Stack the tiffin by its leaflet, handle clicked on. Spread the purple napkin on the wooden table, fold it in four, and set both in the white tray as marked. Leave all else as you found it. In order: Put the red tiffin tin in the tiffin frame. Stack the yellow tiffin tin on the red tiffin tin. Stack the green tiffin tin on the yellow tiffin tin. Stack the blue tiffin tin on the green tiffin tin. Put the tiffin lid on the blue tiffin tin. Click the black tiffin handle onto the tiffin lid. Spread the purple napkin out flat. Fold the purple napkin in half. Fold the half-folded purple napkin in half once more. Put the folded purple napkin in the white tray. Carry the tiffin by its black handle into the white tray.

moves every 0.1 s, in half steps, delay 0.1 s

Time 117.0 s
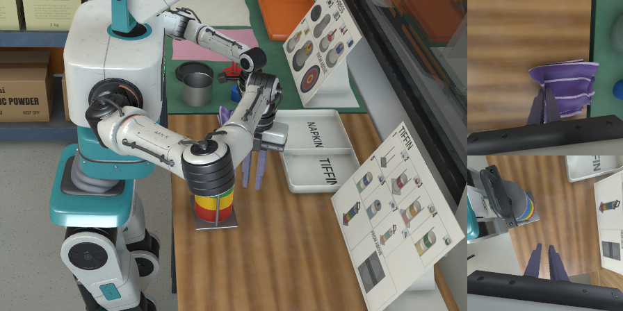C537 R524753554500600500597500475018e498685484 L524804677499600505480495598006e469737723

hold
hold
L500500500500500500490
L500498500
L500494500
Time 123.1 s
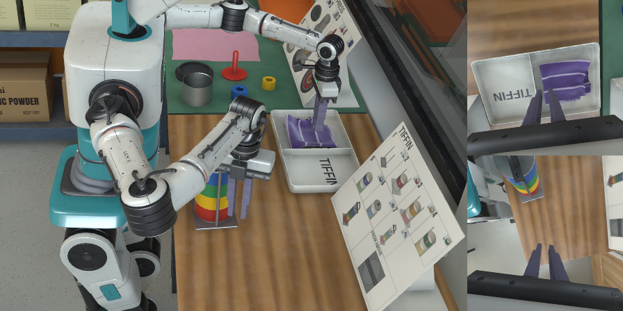C537 R516753529500600500597500475018e474695467 L577782663501600500488500599016e509712695

Re496494498 L484444484498490501500
L469432469501480502534
L456436454500472500500
L447450443500466500500
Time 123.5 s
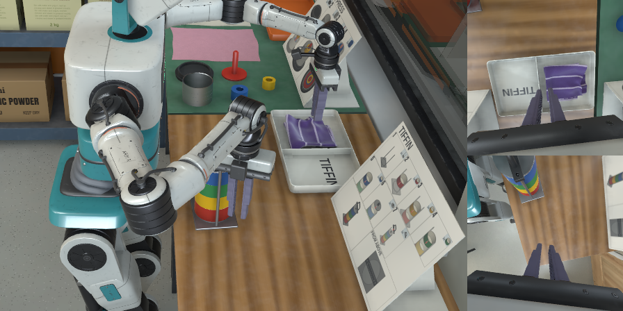C537 R516753529500600500597500476018e474694467 L572770658501600500478500597016e508705698

L443462441500464503500
L441468440500462503500
L440470438498462501500
L440470438498464501500
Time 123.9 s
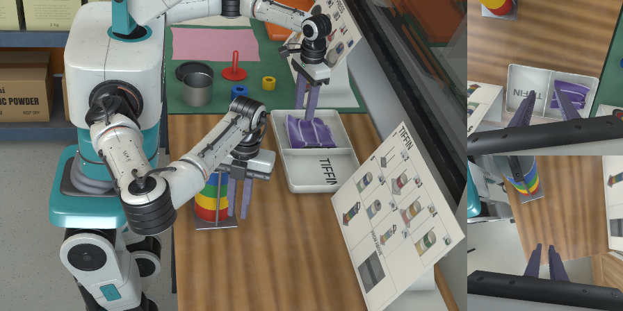C537 R516753529500600500597500475018e474694467 L561762647500600500455500589050e507704699

L441470440500464503500
L441472440500462503500
L441472440498462501500
L441470440500462500500e512480474
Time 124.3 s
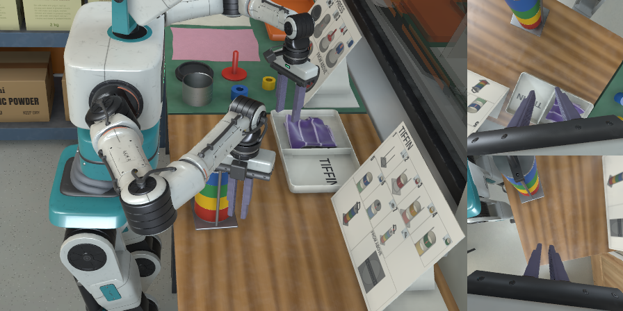C537 R516753529500600500597500475018e474694467 L548755633500600500432500573050e509701696

L443470438501462502500e514474467
L443470438500464503500e513472466
L441470440498464501500e509456467
L441470440498462501500e507454465
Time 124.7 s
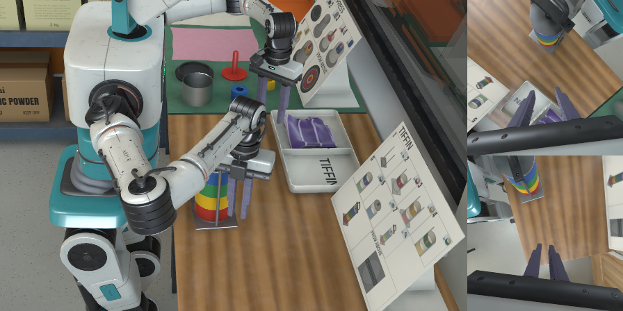C537 R516753529500600500597500475018e474694467 L535749620500600500414500551050e512696689

L441470440498462501500
L441472440498462501500
L441470440500464500500
L441470440501464502500
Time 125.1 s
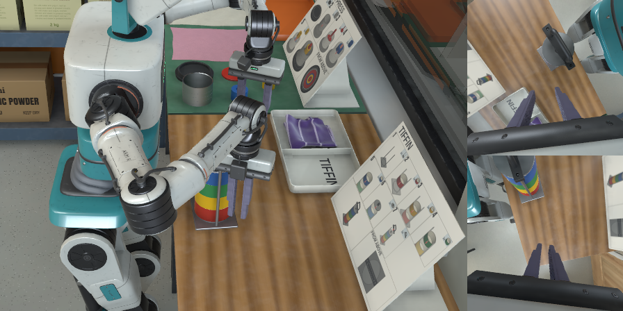C537 R516753529500600500597500475018e474694467 L521741605501600500402501521050e514686677

L441474440498462501500
L444480440498462501500
L449496446498468501500e499478449
L458514457498474501500e498486457
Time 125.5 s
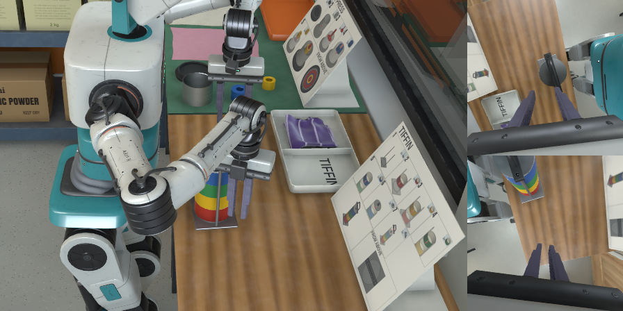C537 R516753529500600500597500475018e474694467 L508736592500600500400500493050e514680664

L474528472498484501500
L487532488498492501500
L496522498
hold
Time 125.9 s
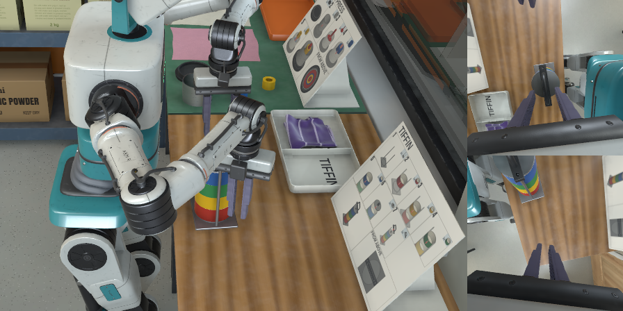C537 R516753529500600500597500475018e474694467 L503741586500600500402500483050e514680660

hold
hold
L502508499
L500520500
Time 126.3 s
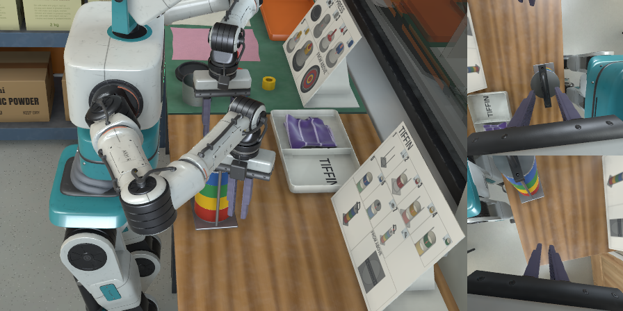C537 R516753529500600500597500475018e474694467 L503742587500600500402500483050e515681661

L500532500
L500540500
L499536498
L499524498
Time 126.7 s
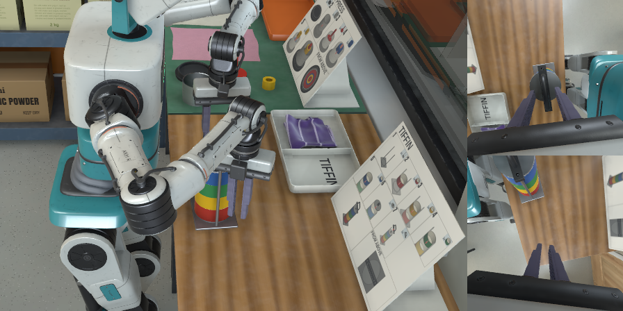C537 R516753529500600500597500475018e474694467 L503749586500600500402500483050e516684661

L500512500
hold
L500500500
L500500500500498500460
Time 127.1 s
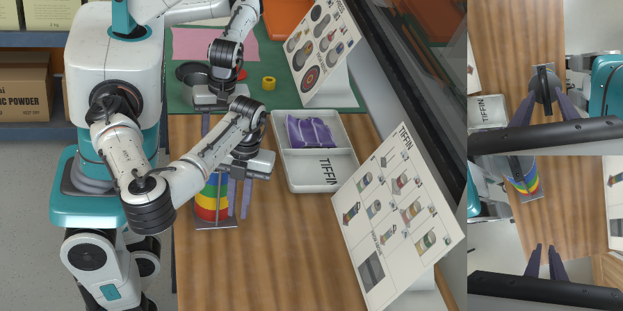C537 R516753529500600500597500475018e474694467 L503752586500600500402500483050e516686661

L500500500500498500460
L500500500500500500460
hold
L500500500500500500461
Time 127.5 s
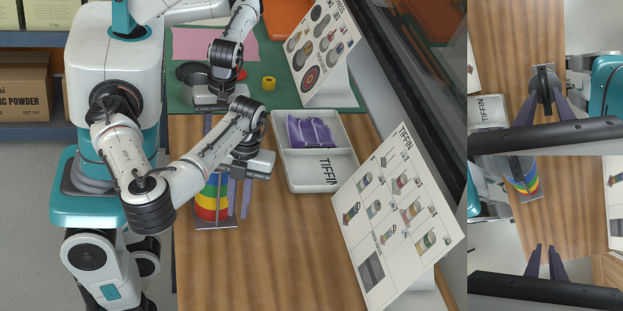C537 R516753529500600500597500475018e474694467 L503752586500600500402500482028e516686661

hold
hold
hold
hold
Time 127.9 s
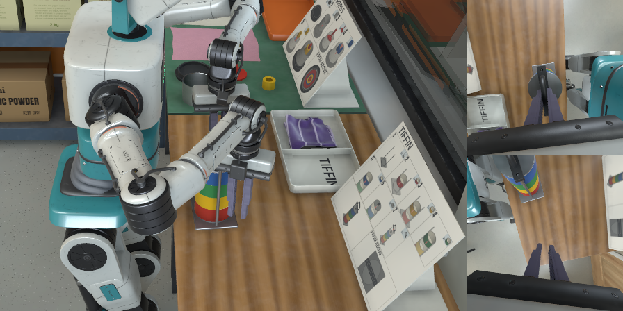C537 R516753529500600500597500475018e474694467 L503752586500600500402500482010e516686661

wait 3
L500484500
L501466502
L510440505
L522424513
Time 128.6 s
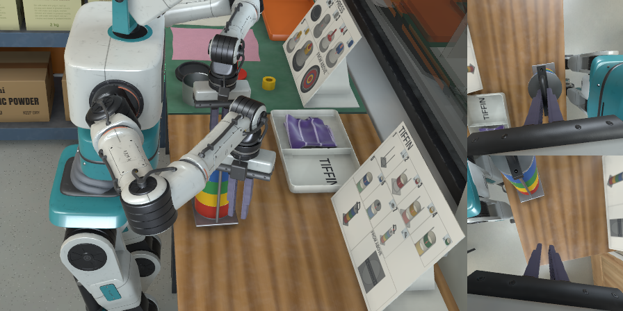C537 R516753529500600500597500475018e474694467 L504746587499600500402499482010e515684661

L549438530499502498500e491474533
L573464546e494492549
L587482557e495506554
L589490559502502499500e496510548
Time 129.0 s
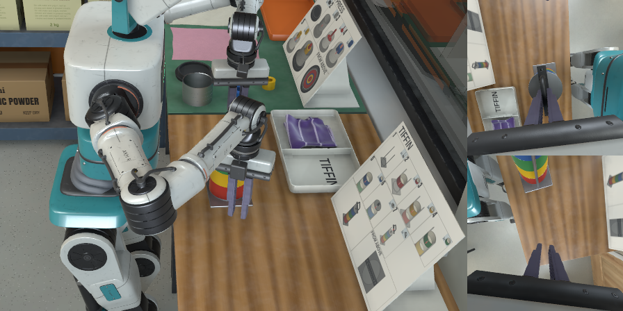C537 R516753529500600500597500475018e474694467 L515738594499600499401499483010e514681668

L589494559e495510544
L590494557e494506536
L590494557499502498500e496510529
L590492557e497508524
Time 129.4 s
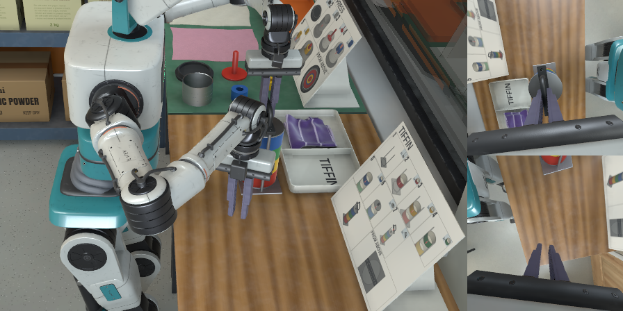C537 R516753529500600500597500475018e474694467 L535737607499600500401499484010e513684677

L589492559502502499500e496506517
R497500500 L589492559502502499500e498502507
L590492557500502497500
L589492556500502497500
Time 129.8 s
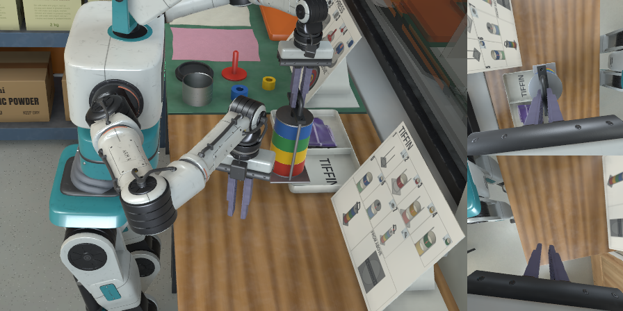C537 R516753529500600500597500475018e474694467 L555737621499600500401499486010e513686680

L581494552
L570498543500502497500
L550516528
L531538518e503514497
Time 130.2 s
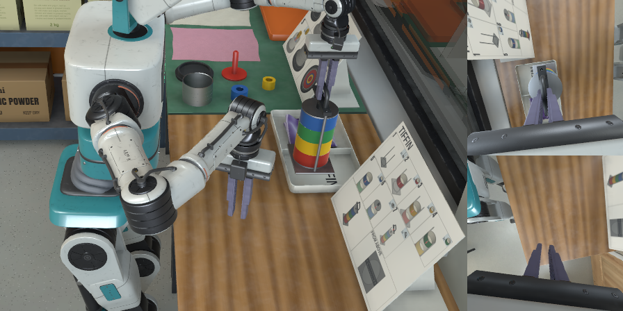C537 R516753529500600500597500475018e473694467 L572738632500600500401499488010e514687677

L514548507e504520502
L503544500500500500500e503520503
L497532497e501516504
L499518498e501510502
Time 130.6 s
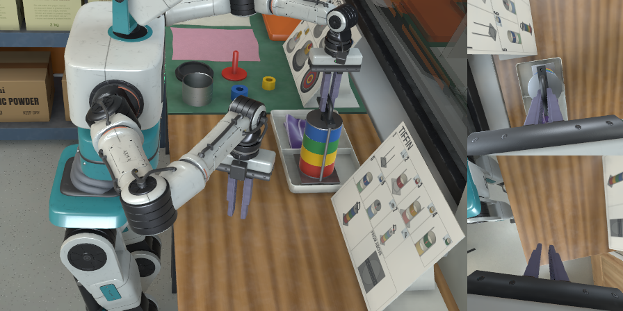C537 R516753529500600500597500475018e473694467 L575750633500600500401500488010e515693678

L500506500e502502499
hold
hold
L497504500500500500535
hold
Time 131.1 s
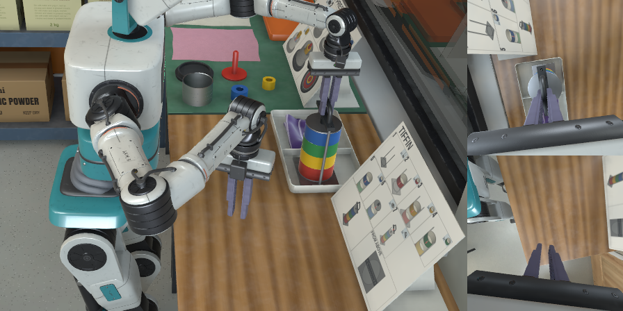C537 R516753529500600500597500475018e474694467 L575751633500600500401500488010e515693678

hold
hold
hold
hold
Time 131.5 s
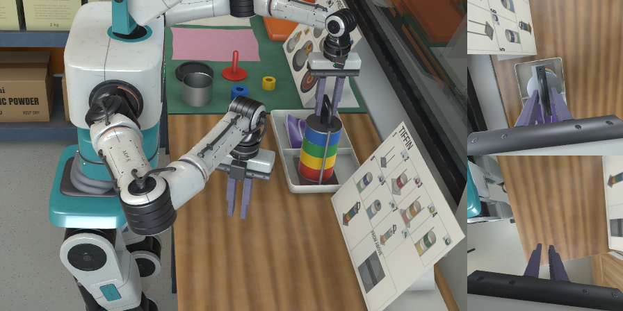C537 R515753529500600500597500475018e474694467 L575752633500600500401500488042e515693678

L500498500
L500484500
L500466500
L500448500
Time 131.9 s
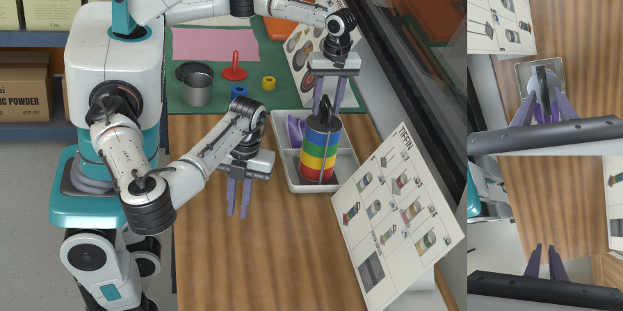C537 R516753529500600500597500475018e474694467 L575749633500600500401500488045e515692678

L494438500
L473444499
L447460503
L421476506e478484563
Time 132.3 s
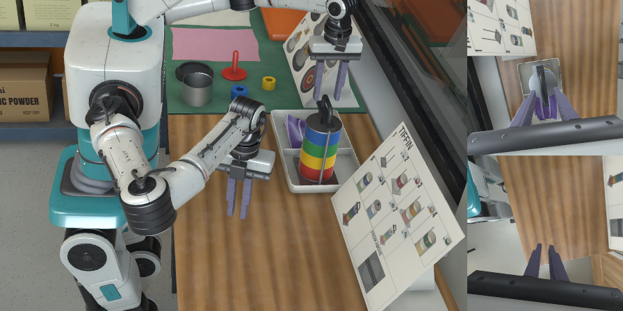C537 R516753529500600500597500475018e474694467 L572738633500600500401500488045e514687678

L405486505
L402494504
L409496504
L432496503
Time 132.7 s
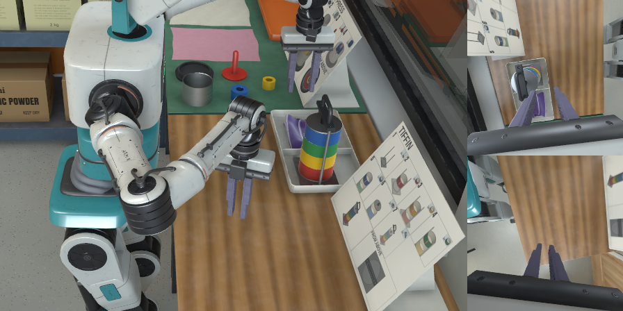C537 R515753529500600500597500475018e473694467 L553735634501600500401501488045e508685692

L454498502
L477500501
L492500499
hold
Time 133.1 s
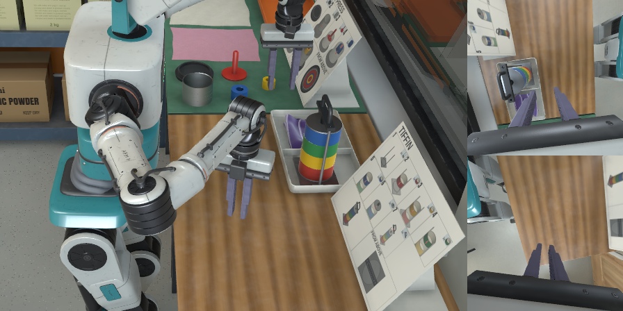C537 R515753529500600500597500475018e473694467 L543734635501600500401501488045e506686698

hold
hold
hold
hold
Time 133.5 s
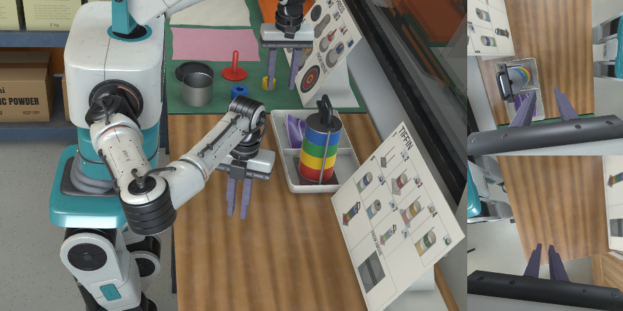C537 R515753529500600500597500475018e473694467 L542734635500600500401500488045e506686698

hold
hold
hold
hold
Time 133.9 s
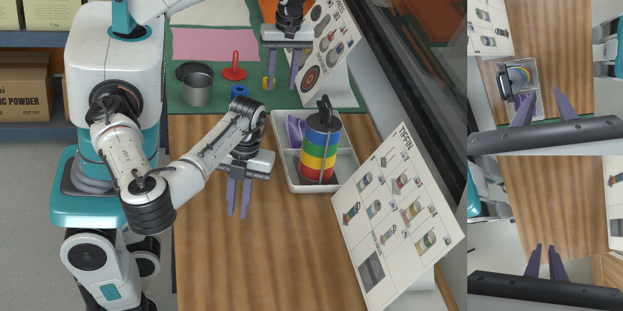C537 R515753529500600500597500475018e473694467 L542734635500600500401500488045e506686698

done
